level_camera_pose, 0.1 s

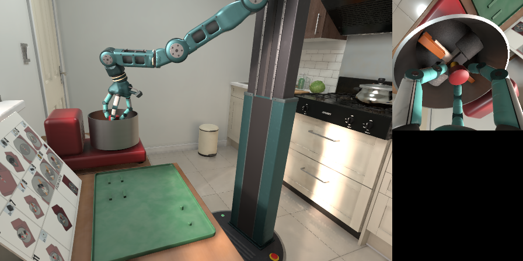R -336 261 946, -22 96 -19, -72 -29 -63, 49, tips 0 -33 153, 29 16 152, -28 16 153. Base. Camera 445, 1 31 95, 100 -4 0
R416565486478596481428471437049t500500500i500500500m500500500 B500500500

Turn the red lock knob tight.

R416565486490596473464471411049t500501500m501500500
